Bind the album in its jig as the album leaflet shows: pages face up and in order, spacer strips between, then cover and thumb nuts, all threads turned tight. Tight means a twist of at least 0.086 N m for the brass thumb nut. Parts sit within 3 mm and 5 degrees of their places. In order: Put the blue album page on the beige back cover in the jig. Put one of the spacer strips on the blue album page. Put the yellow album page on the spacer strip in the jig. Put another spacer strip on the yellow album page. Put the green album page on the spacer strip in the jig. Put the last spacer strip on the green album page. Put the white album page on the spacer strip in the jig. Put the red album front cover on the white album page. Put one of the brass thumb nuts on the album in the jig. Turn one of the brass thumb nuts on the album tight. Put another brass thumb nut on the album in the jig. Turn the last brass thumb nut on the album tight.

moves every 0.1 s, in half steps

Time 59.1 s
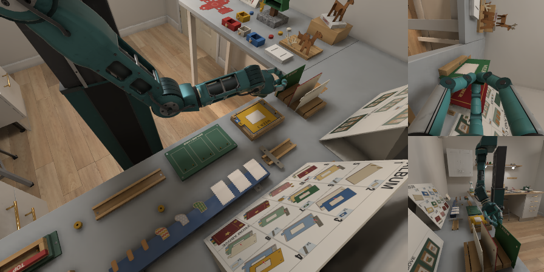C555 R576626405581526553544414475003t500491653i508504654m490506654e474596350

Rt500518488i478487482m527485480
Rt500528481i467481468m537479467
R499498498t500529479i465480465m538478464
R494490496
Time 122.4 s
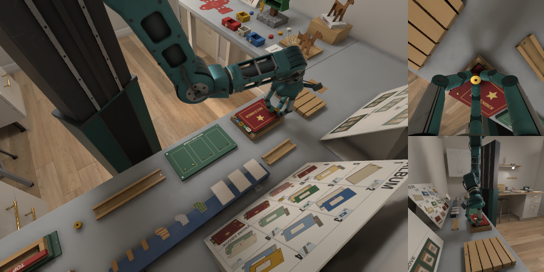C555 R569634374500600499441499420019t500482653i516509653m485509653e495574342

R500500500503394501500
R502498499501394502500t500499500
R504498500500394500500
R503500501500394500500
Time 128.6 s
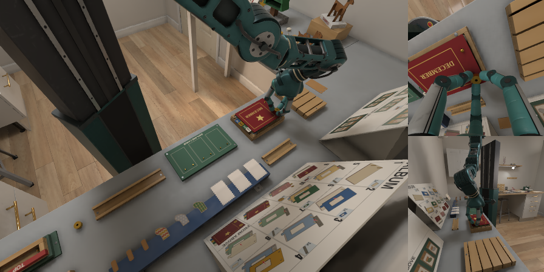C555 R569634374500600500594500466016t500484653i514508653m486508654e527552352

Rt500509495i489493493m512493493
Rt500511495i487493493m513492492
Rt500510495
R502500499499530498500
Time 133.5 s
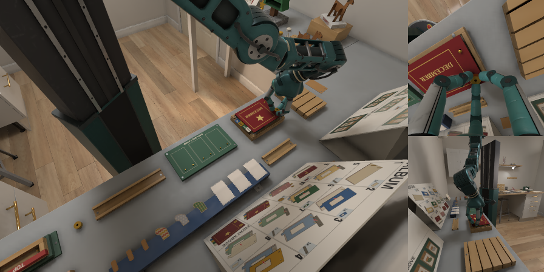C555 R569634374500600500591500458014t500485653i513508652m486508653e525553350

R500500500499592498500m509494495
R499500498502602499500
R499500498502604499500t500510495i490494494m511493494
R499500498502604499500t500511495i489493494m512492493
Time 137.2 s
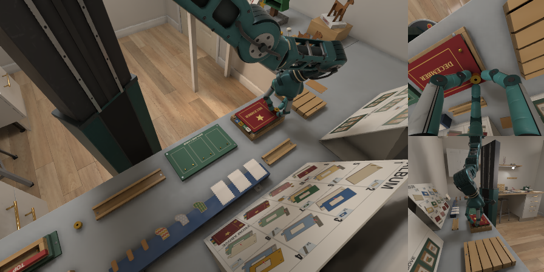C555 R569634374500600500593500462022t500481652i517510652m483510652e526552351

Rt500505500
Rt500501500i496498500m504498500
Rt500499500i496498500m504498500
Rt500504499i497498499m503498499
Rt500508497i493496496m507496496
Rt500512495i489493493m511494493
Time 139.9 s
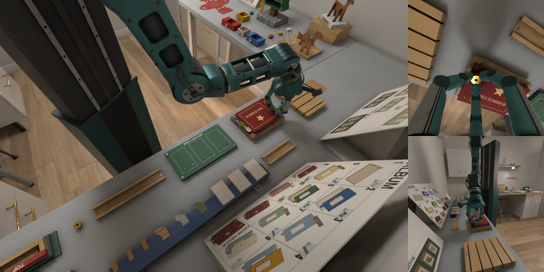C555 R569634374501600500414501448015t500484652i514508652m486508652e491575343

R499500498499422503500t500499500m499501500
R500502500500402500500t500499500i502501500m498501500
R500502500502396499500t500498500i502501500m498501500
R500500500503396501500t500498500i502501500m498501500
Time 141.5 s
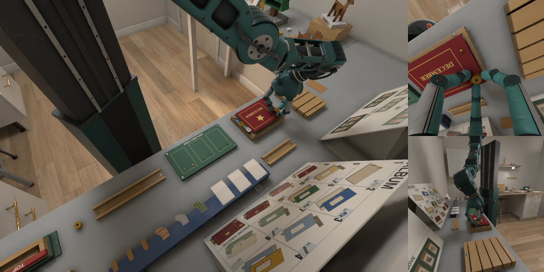C555 R569634374500600500593500463023t500480653i517510653m483510652e526553351

Rt500504500i497498500m502499501
R501500502t500506500i495497500m504498501
Rt500506499m504498500
Rt500506500i495497500m505497500
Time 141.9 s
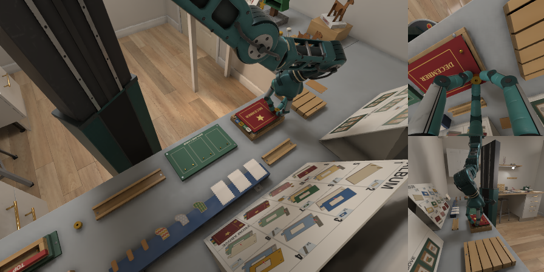C555 R569634375500600500593500463017t500484653i515508653m485509653e526553351

Rt500502499i498499499m502499499
Rt500506497i493496496m507496496
Rt500509495i489493493m511494493
Rt500511494i486492492m513492492
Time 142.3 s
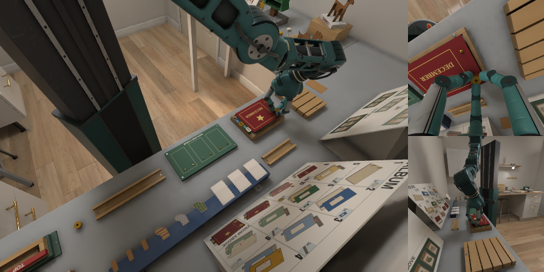C555 R569634374500600500593500463014t500485653i514508653m486508652e526553351

R500500500500508500500m513493493
R502500499500542500500
R502500499500580500500t500507497i491495495m509495496
R501498497500598500500
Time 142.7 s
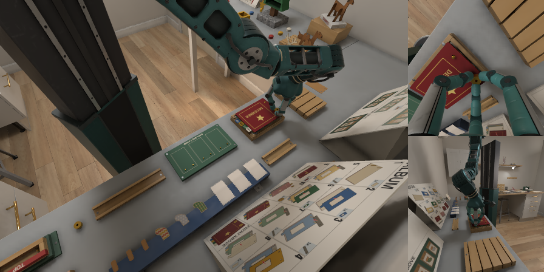C555 R569635375500600500578500438014t500485652i513508652m486508652e522557348

R499500498499602498500t500508496i490494495m510494495
R499500498499604498500t500510496i489493494m512493494
R499500498501606497500t500511495i487493493m513493493
R499500498502604499500
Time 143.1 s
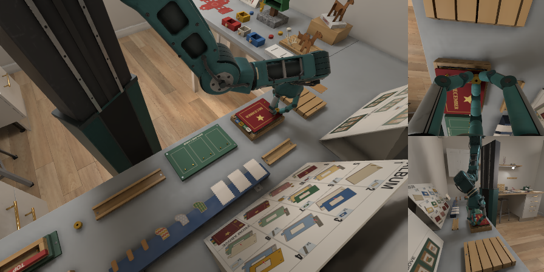C555 R569634375500600499516499401014t500485653i513508652m486508653e508568343

R499500498502604499500
R499500498499604498500
R497500499499604498500
R498500501499604498500
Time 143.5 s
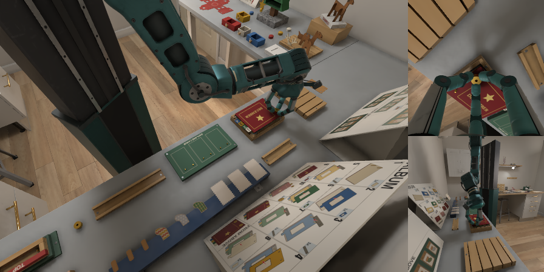C555 R569634374499600500437500422013t500485653i513508652m486508652e496574342

R498500501499598498500
R500500500499562498500
R500500500499524498500
R500500500499504498500
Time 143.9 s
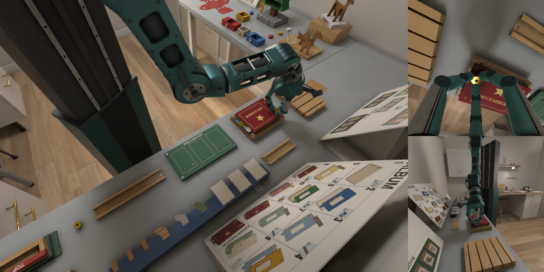C555 R569634374500600500413500450013t500486652i513508652m486508653e492575343

hold
hold
Rt500508496i491494495m510494495
R499500498498492501500t500503499i497498499m503498499
R497500499498458501500t500499500i501500500m499500500
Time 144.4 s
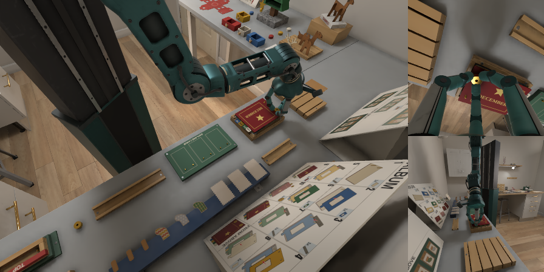C555 R569634374500600500414500449014t500485653i514508653m486508653e492575343

R497500499500422500500t500499500m499501500
R499502498501402502500t500499500i501501500m498501500
R502500499501396502500t500498500i502501500m498501500
R502500499502396499500t500497499i503502499m497502499
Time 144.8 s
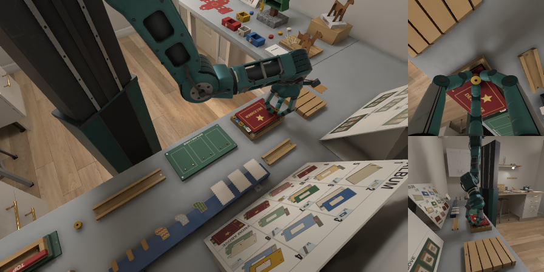C555 R569635374500600499461499408019t500482653i516509653m484509653e498573342

R503498501502396499500t500497499m498501500
R502498499500396500500
R502498499501396502500i501500500
R502500499501396502500
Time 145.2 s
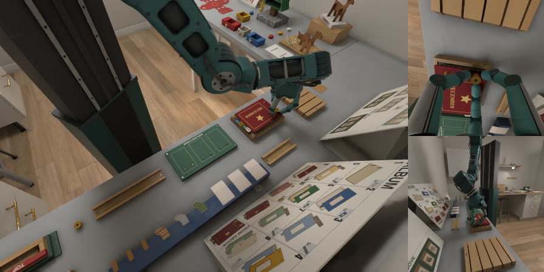C555 R569634374501600500534500406024t500479652i518510652m482510653e511566344

R503500501500398500500
R501498502498396501500
R498498501499404503500
R498498501501438502500
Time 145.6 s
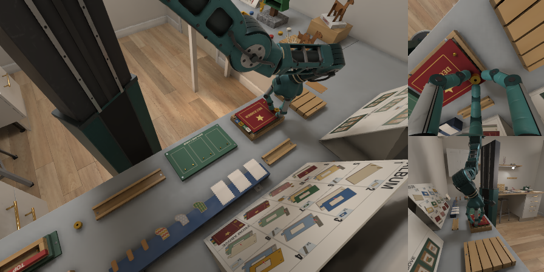C555 R569634374501600500584499446024t500479652i518510652m482510653e524555350

hold
hold
hold
hold
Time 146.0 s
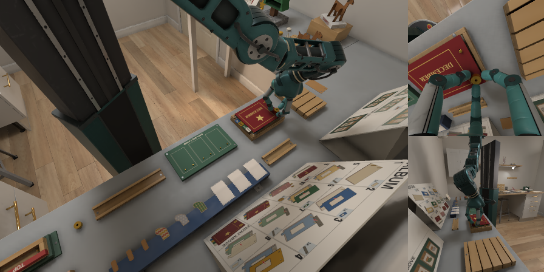C555 R569634374500600500593500462024t500479652i518510652m482510653e526553351

Rt500502500i499499500m503498499
Rt500505500i497498500m505497499
hold
Rt500505500i497498500m504498500
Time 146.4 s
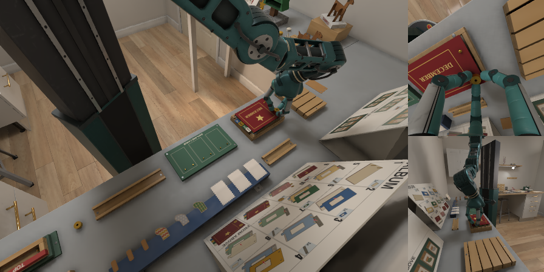C555 R569634374500600500592500462018t500483652i516509652m485509652e526553351

Rt500499500i497498500m499500500
Rt500499500i496498501
Rt500504498i497498498m505497497
R500500500t500508497i493496496m510494496
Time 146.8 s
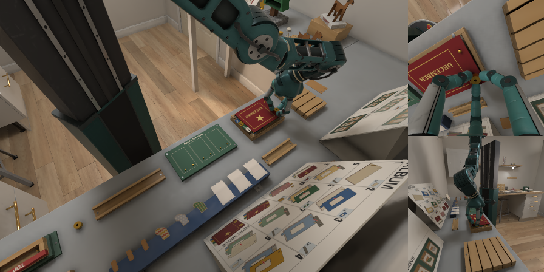C555 R569634374500600500592500462016t500484652i514508652m486508652e526553351

R500500500500506500500m509495496
R500500500500540500500t500507497i493496496m509495496
R502500499499578498500
R499500498500600500500
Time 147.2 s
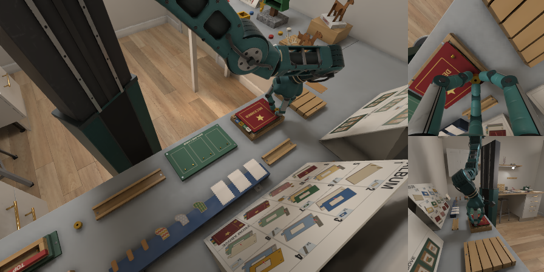C555 R569634374500600499572499431014t500484652i513508652m487508652e521557348

R497500499500604500500t500508496i492495496m510495495
R499500498500604500500t500509496i491495495m511494494
R498500501500598500500t500510495i490494494m512493493
R498500501502576499500
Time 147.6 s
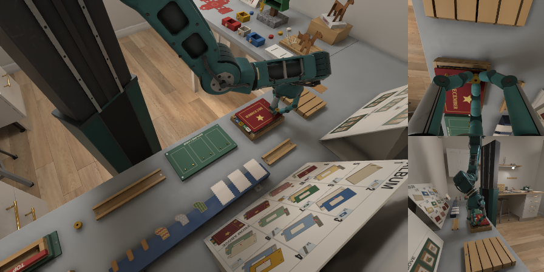C555 R569634374499600499516499401014t500484652i513508652m487508652e508568343

R498500501501550497500
R500500500499536498500t500509496i492495496m510495495
R500500500500534500500t500507497i494496497m508496496
R500500500500534500500m508496496
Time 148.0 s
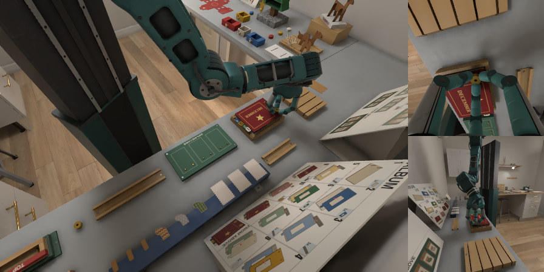C555 R569634374500600500481500402014t500484652i513508652m487508652e502571342

R500500500499538498500m509496496
R500500500499562498500i494496497m509496496
R499500498500586500500
R499500498500600500500t500508497m510495495
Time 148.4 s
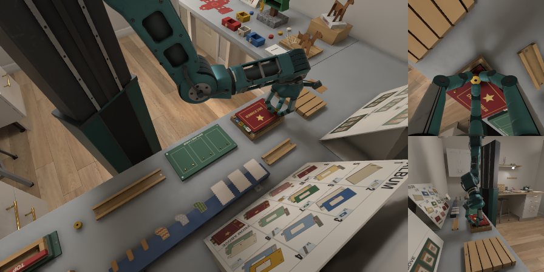C555 R569634374500600500437500422014t500484652i514508652m487508652e496574342

R500500500499596498500t500509496i492495496m511495494
R501500502499564498500t500510495i491494495m512494493
Rt500510495m513494493
Rm513494494
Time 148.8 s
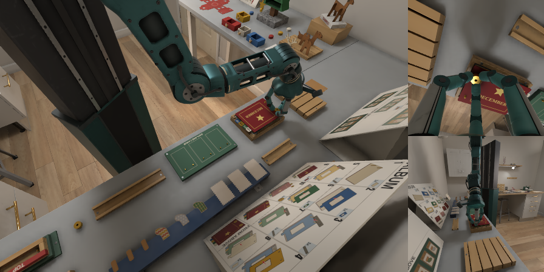C555 R569634374500600500413500450014t500485652i513508652m487508652e492575343

Rm513494494
Rt500508496i493495496m510495495
Rt500503499i498498499m504498498
R500500500500492500500t500499500i501500500m499500500
R500500500500458500500t500499500i501501500
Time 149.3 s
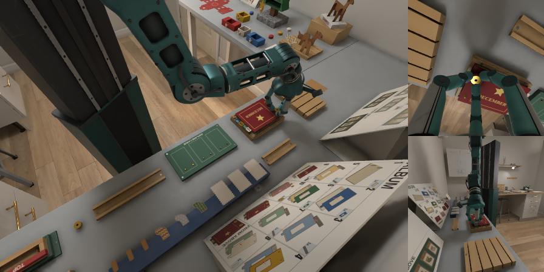C555 R569634374500600500414500448016t500484652i514508652m486508652e492575343

R498500501501422502500t500498500i501501500m499501500
R500500500501402502500t500498500i502501500m498501500
R502500499500396500500
R502500499500396500500
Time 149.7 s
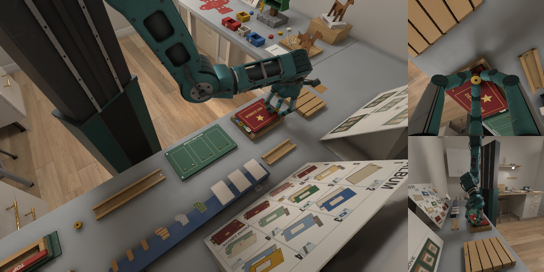C555 R569634374500600499453499412020t500481653i516509652m485509652e498573342

R500500500500396500500t500499500m499501500
R502500499501396502500t500499500
R502500499501396502500t500499500i501500500m499501500
R502498499501398502500t500499500
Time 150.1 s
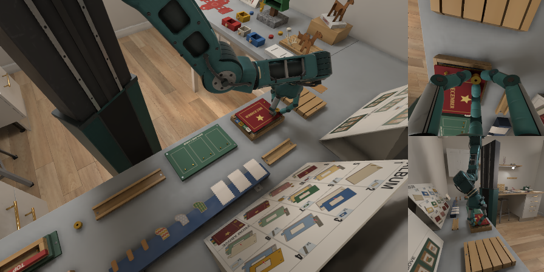C555 R569635374501600499525499403022t500480653i517510652m483510652e511566344

R501498502501398502500
R501498502501396502500
R500498500500404500500
R500498500500438500500
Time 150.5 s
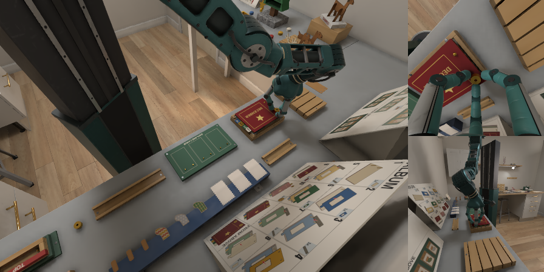C555 R569635374500600500584500446023t500480653i517510652m483510652e524555350

hold
R498500501498496501500
hold
hold
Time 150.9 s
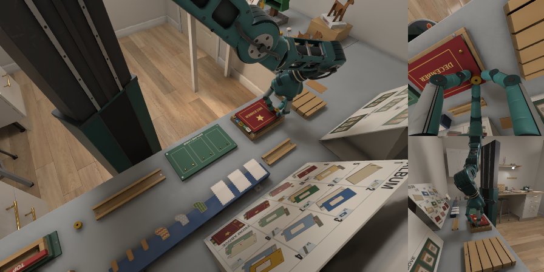C555 R569634375500600500593500463023t500480653i517510652m483510652e526552351

Rt500503500i498499500m502499500
Rt500505500i496498500m504498500
Rt500505500
Rt500505500i496498500m504497500
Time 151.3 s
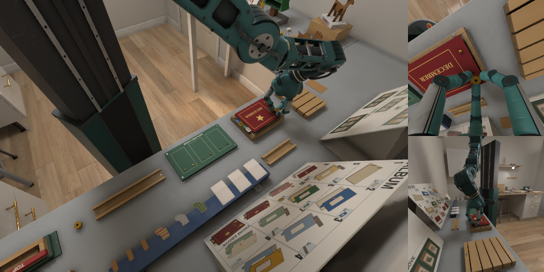C555 R569634375500600499593500462017t500484653i515508653m485509653e526552351

Rt500501500i496498500m500500499
Rt500504498i496498498m505497498
Rt500507496i491495495m510494495
Rt500508496
R502500499500506500500
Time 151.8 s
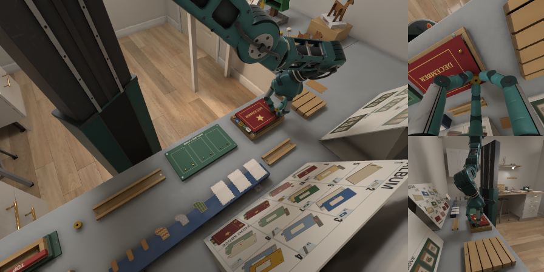C555 R569635375500600499593500462014t500485652i514508652m486508652e526552351

R502500499502542499500t500507497
R502500499502580499500m508495496
R500500500500600500500i492495495m509495495
R500500500500602500500t500508496i490494494m510494494
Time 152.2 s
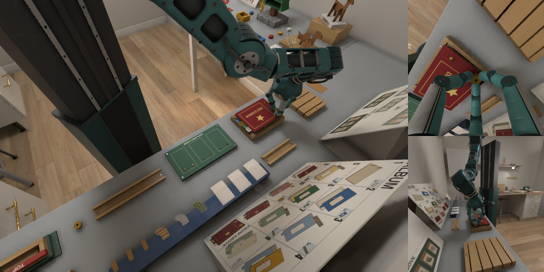C555 R569635374500600499566500425014t500485652i513508652m486508652e519560347

R500500500501604497500t500509496i489494494m511493494
R500500500501604497500m512493494
R500500500500604500500
R500500500500604500500
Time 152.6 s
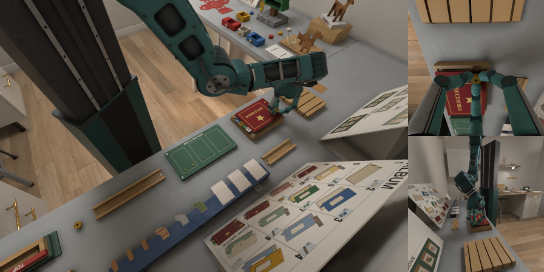C555 R569635374500600500497500400014t500485652i513508652m486508652e505570343

R499500498499604498500
R497500499499604498500
R497500499499604498500
R500500500499596498500
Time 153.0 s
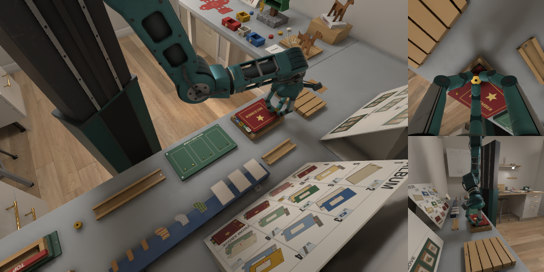C555 R569635374500600499430499429014t500485652i513508652m486508652e494574343

R500498500501562497500
hold
R500500500t500508496i490494495m510494495
Rt500507497i492495496m508495496
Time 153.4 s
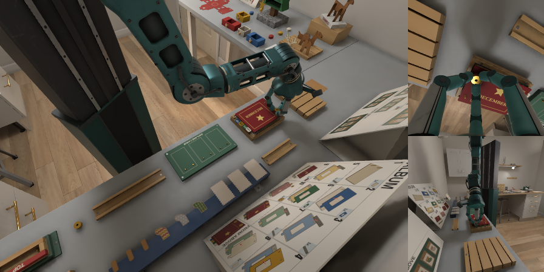C555 R569634374501600500413501450014t500485652i513508652m486508652e491575343

Rt500505498i494496497m506496497
Rt500502499i498499499m502499499
R500500500500492500500t500499500i501500500m499500500
R499500498499458503500t500499500
R499500498499422503500t500498500i501501500m499501500
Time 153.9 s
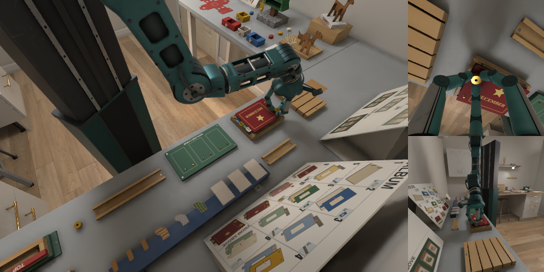C555 R569634374500600499420500440017t500483653i515509653m485509653e492575343

R500500500500402500500t500498500i502501500m498501500
R500500500502396499500t500497500i503501500m497501500
R500500500503396501500
R502500499501396502500
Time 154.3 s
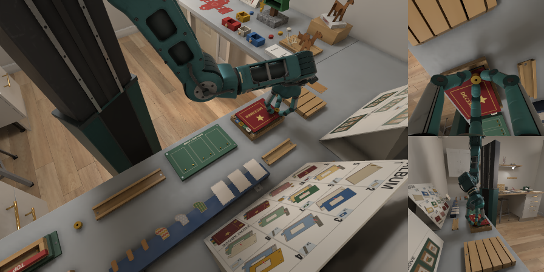C555 R569635374500600499470500405022t500480653i517510653m483510653e501572342

R502500499500396500500
R503500501500396500500
R503498501501396502500
R500498500499398503500
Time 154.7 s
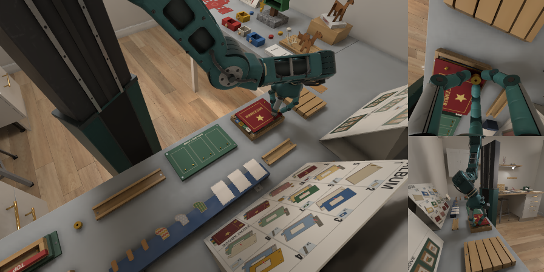C555 R569635374501600500551499414024t500480653i518510653m482510653e515563345

R500498500501398502500
R500500500501404502500
R500498500500438500500
R498498501498474501500
